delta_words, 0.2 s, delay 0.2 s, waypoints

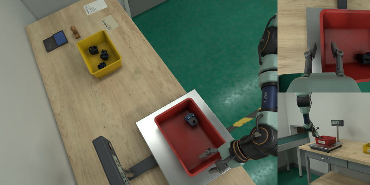R 160 740 50, -54 82 -18, -48 -12 87, 46. Base. Camera 1707, -12 90 42, 99 13 0

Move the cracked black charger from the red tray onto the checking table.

R right 13 up 40 away 4 tipaway 0 B500500500
